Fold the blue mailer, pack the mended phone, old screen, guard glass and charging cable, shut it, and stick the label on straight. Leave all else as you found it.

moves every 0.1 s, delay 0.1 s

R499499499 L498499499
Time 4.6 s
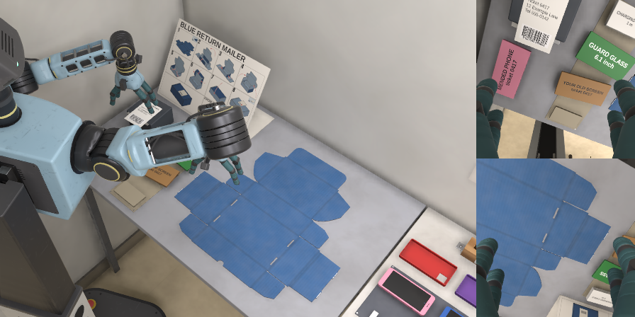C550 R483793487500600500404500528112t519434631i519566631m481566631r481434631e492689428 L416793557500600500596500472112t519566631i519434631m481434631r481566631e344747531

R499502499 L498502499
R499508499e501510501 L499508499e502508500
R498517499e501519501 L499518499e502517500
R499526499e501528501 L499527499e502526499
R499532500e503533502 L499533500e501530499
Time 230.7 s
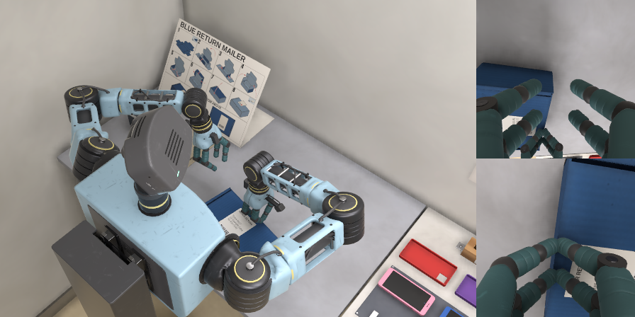C550 R515827475500600499431500428000t519497630i519507631m481506630r481495630e558747417 L481810511522597487566494575028t519522631i519478631m481478631r481522631e393756514

R519500518i500477487
R518500517t500514493
R518501517t500510495i500483491m500486493r500515492
R518502517t500503499i500493497m500496498r500505498
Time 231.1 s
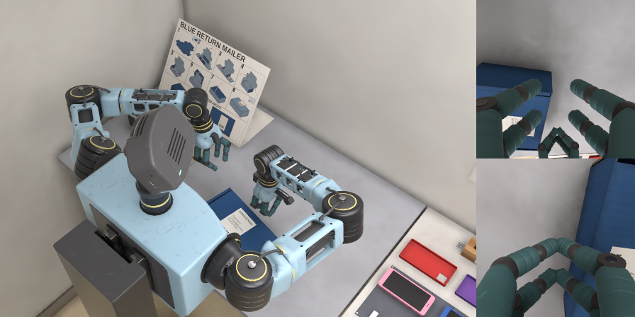C550 R522828481500600499431500428000t519497630i519507631m481506630r481495630e557748418 L481810511522597487566494575028t519522631i519478631m481478631r481522631e392756514

R515502513t500501499i500496498m500498499r500502499
Rt500501499m500498499r500502499
Rm500498499
Rt500502499
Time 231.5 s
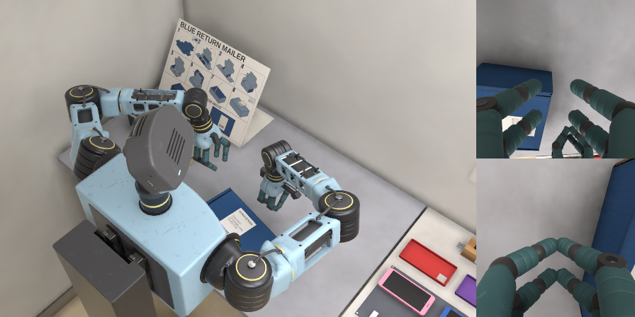C550 R526828485500600499431500428000t519495631i519508631m481507630r481494631e556749419 L481810511522597487566495575028t519522631i519478631m481478631r481522631e393756514

Rt500502499i500496498
hold
R498496497
R492486493500501500500
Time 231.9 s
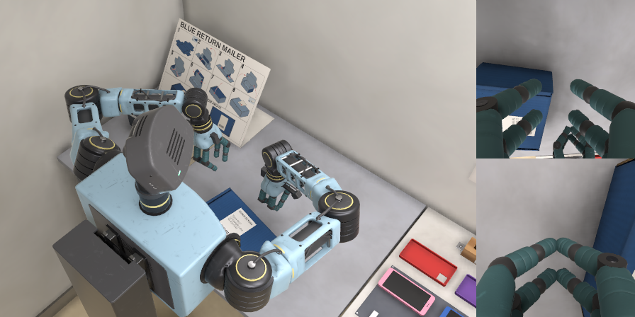C550 R526828485500600500431500428000t519495630i519508631m481508630r481494630e556749419 L481810511522597487566494575028t519522631i519478631m481478631r481522631e392756514

R483478486500503500500 L500499499
R471479477500505500500
R461485469500507500500m500497499
R453493464500508500500e502496498
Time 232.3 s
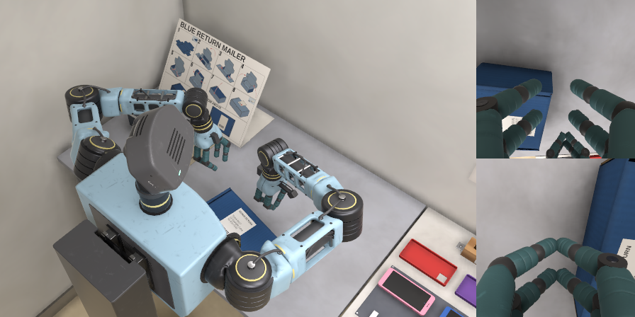C550 R520823481501600500428501430000t519495630i519508631m481508630r481494630e558746417 L481810511522597487566495575028t519522631i519478631m481478631r481522631e392756514

R450497462500508501500t500501499e499499501
R451502462500507501500e496499505
R456505465500505501500e495502506
R465510471e494508506
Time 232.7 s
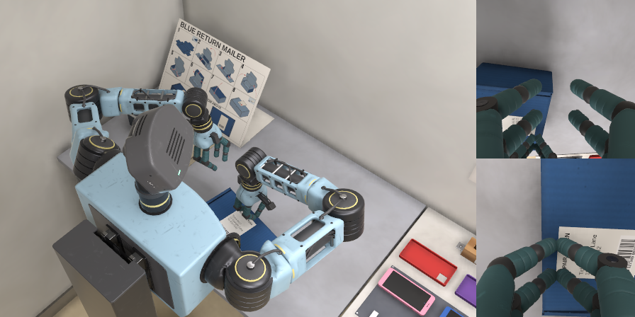C550 R505822470501600501423501436000t519494630i519507631m481507630r481494630e557745418 L481810511522597487566495575028t519522631i519478631m481478631r481522631e393756514

R474513478e493511506
R485516487499501501500e495510504
R493515493
R498512497
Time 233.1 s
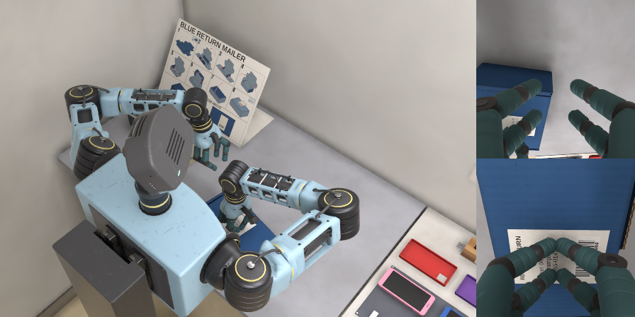C550 R497826464500600501422501438000t519494630i519507631m481507630r481494630e555748420 L481810511522597487566494575028t519522631i519478631m481478631r481522631e393756514

hold
R501504499t500506498i500491496m500491496r500508496
R504504502t500512495i500483491m500483492r500516492
R509504508t500515493i500478488m500479488r500520488
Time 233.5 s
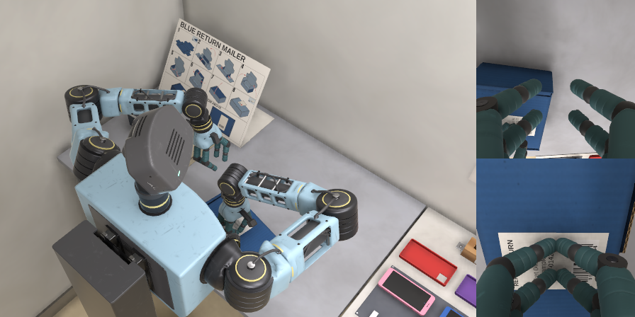C550 R496827463500600500421500438000t519495630i519507630m481507630r481495630e555748420 L481810511522597487566494575028t519522631i519478631m481478631r481522631e393756514

R516504515r500520489
R521504520m500480489
R523504523
R523504523i500478488
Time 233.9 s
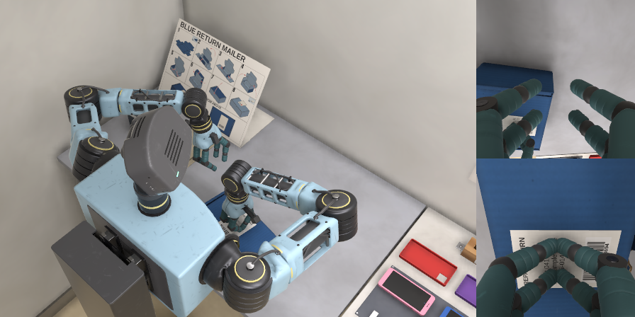C550 R500827468500600499422499438000t519496630i519507630m481506630r481496629e555749420 L481809511522597488566494575028t519522631i519478631m481478631r481522631e393756514

R523504523
R524505523t500514494i500477488m500479489
R522505521
R517505515
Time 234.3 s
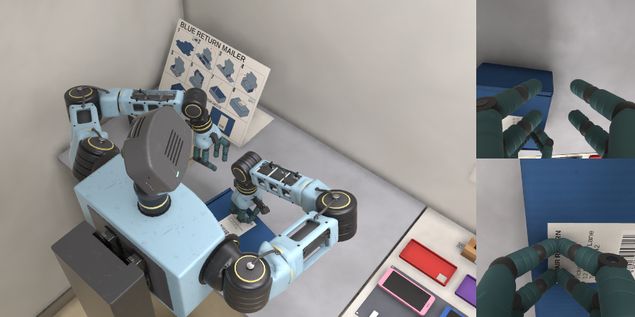C550 R507827475499600499421499438000t519497630i519507630m481506630r481496630e555749420 L481809511522597488566494575028t519522631i519478631m481478631r481522631e393756514

Rt500514493r500520489
hold
hold
hold
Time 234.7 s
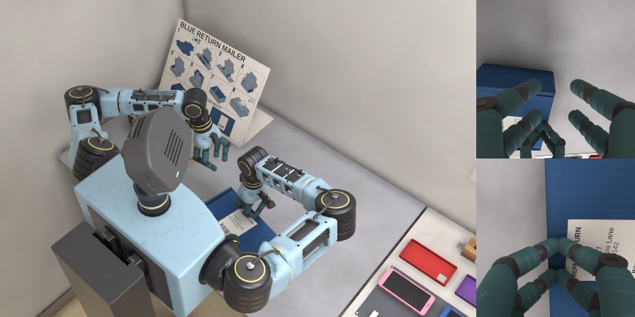C550 R509827477500600499421499438000t519497630i519508631m481506630r481496630e554749420 L481809511522597488566494575028t519522631i519478631m481478631r481522631e393756514

R501498499
R497491496
R484488487501499500500
R470488477e499490503
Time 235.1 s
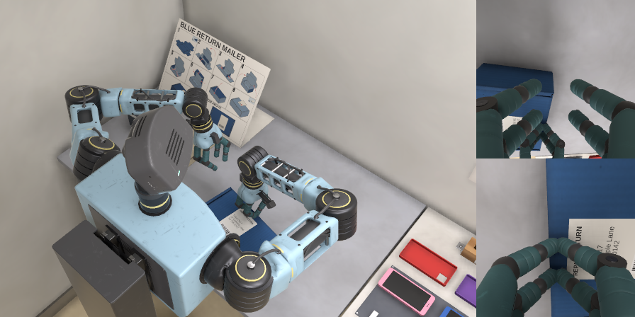C550 R508825477500600500421500438000t519497630i519507631m481506630r481496630e555748420 L482810511522597487566495575028t519522631i519478631m481478631r481522631e393756514

R457492467e495495506
R451497463e492497509
R453501464e490502510
R459504469e489506510
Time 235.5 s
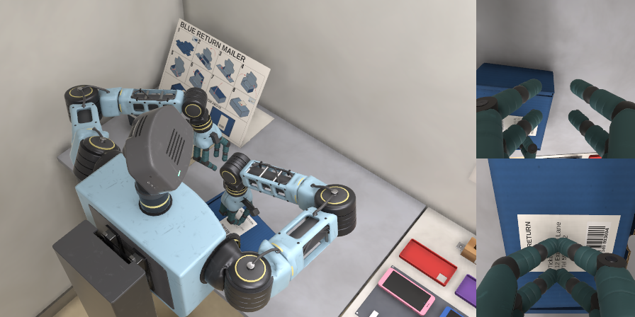C550 R494824466500600501422501438000t519497630i519507631m481506630r481496630e553747423 L481809511522597487566494575028t519522631i519478631m481478631r481522631e392756514

R472508477
R482512485t500507496i500485493m500488494r500512494
R491514491500500500500t500501499i500495498m500498499r500502499
R496513495t500501499
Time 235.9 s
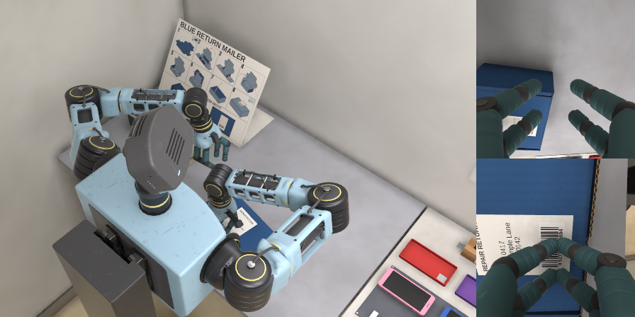C550 R486827461500600500422500438000t519496631i519507631m481507631r481495630e550749425 L481810511522597487566494575028t519522631i519478631m481478631r481522631e393756514

Rt500501499i500495498r500502499
R500506499t500505498i500492496m500494497r500506497
Rt500510495i500484492m500485492r500514492
Rt500515492i500478487m500479488r500520488
Rt500514493i500478488
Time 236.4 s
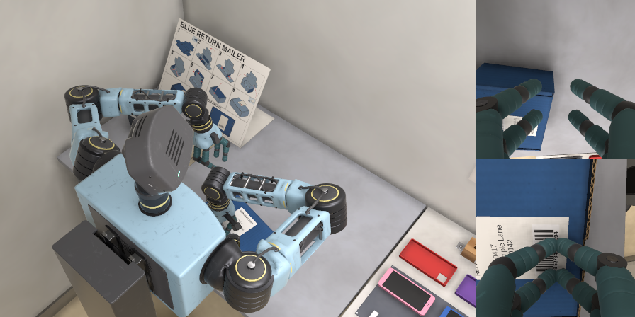C550 R486828460501600500422500438000t519496630i519506630m481506630r481495629e549750425 L481810511522597487566494575028t519522631i519478631m481478631r481522631e393756514

Rr500520489
hold
Rt500514493i500478488
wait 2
R501499499
R502494499
R504492496
R506491492t500514493i500477488
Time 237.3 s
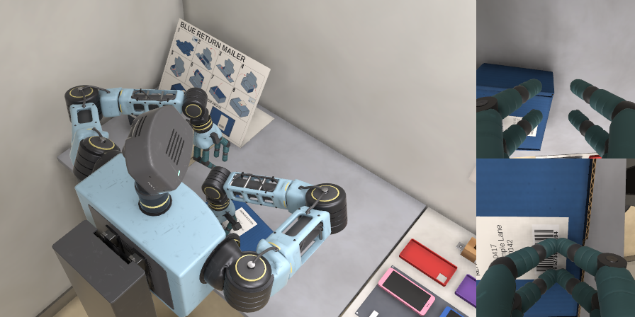C550 R486827461500600500422500438000t519496630i519507630m481506630r481496630e550749425 L481810511522597487566495575028t519522631i519478631m481478631r481522631e393756514

R507496489
R507502489
R505508492
R503512495
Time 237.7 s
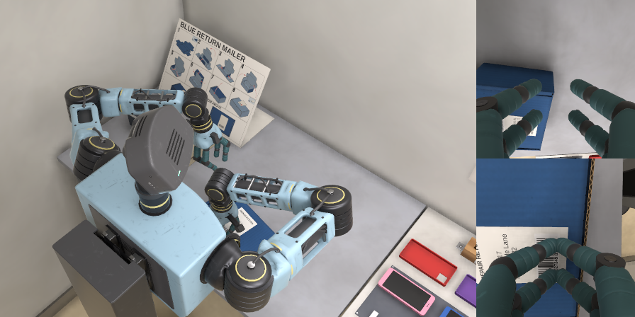C550 R489827458500600500422500438000t519496630i519506631m481506630r481496630e553749422 L481809511522597487566494575028t519522631i519478631m481478631r481522631e393756514

hold
R501506498t500509496i500486493m500488494r500512494
R501506499t500513494i500481490m500482491r500517491
R502506500t500515493i500478488m500480489r500520489
